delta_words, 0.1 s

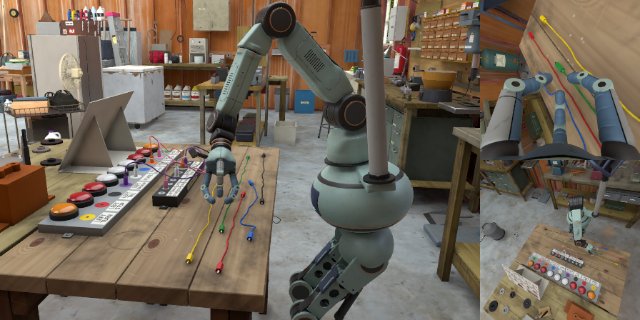R -49 396 1037, 2 65 -76, -2 76 65, 29, tips 0 -22 146, 20 11 147, -19 11 147. Base. Camera 464, 0 27 96, 100 -1 0

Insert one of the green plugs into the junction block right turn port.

R right 7 down 8 near 5 cw 2 tipright 1 open 1i500499500m500500500
